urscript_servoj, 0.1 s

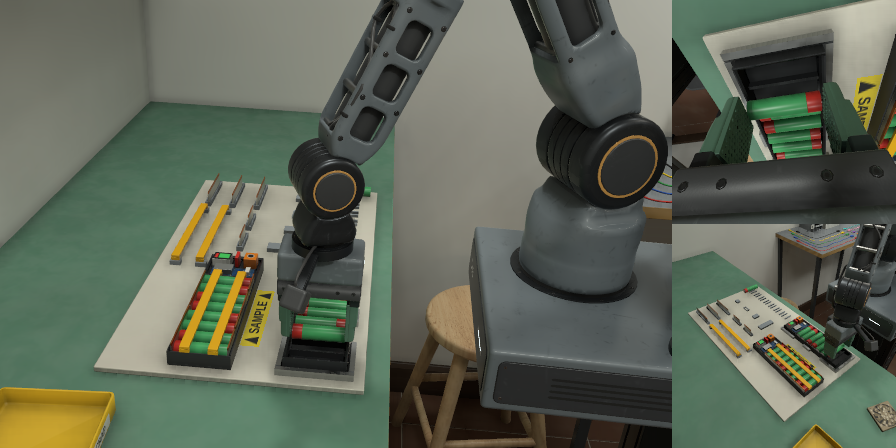R joints -22 23 131 -1 26 -69, 372 127 59, 0 -1 -100, 100 4 0, 64. Torso joints 515. Base. Camera 291 849 559, 8 -89 -45, -99 -11 5
servoj([-0.3894, 0.4000, 2.2819, -0.0181, 0.4590, -1.2020])
rq_move(82)
set_torso([0.515])
set_base([0.000, 0.000, 0.0000])

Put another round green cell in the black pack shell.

servoj([-0.3896, 0.4123, 2.2765, -0.0193, 0.4525, -1.2008])
rq_move(109)
set_base([0.000, 0.000, -0.0004])
